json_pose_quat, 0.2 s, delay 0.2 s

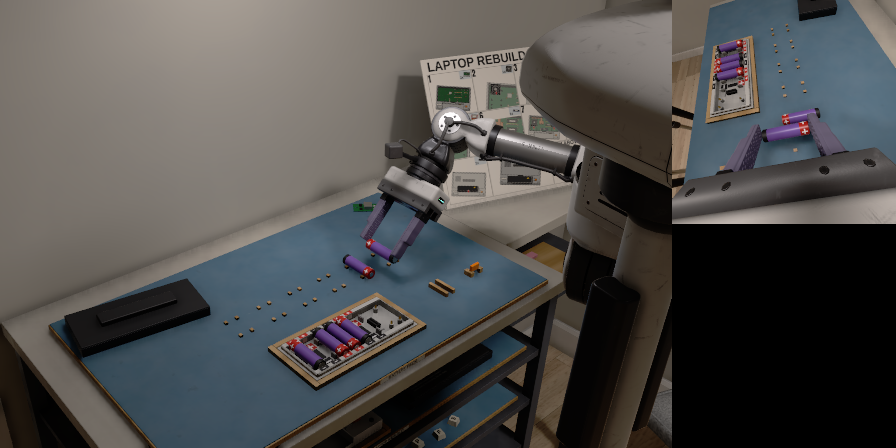R 698 0 71, -12 68 -72, 98 18 0, 64. Camera -206 634 732, 75 -45 -50, -51 -86 1
{"arm": {"position": [0.698, 0.000, 0.071], "rotation": [0.286, -0.595, -0.712, -0.240], "gripper": 0.064}}

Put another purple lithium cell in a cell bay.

{"arm": {"position": [0.630, 0.062, 0.069], "rotation": [0.284, -0.594, -0.713, -0.244], "gripper": 0.055}}
